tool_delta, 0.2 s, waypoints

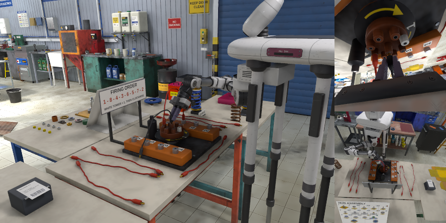R 9 501 1407, -47 79 -40, 65 0 -76, 16. Base. Camera 662, -1 31 95, 100 4 0

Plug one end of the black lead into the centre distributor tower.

R502500502500500500484
